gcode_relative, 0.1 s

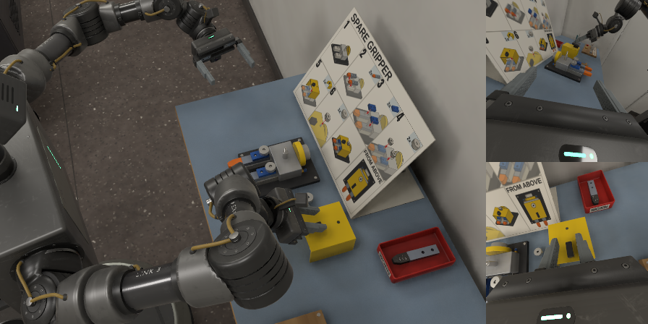R 599 -252 110, 75 -11 -65, -15 -99 0, 33. L 612 223 122, 10 -99 -12, -99 -10 5, 110. Base. Camera 263 -701 1190, 20 51 -84, 90 -43 -5

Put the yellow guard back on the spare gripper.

T1 G91 G1 X0.4 Y-0.7 Z-7.8
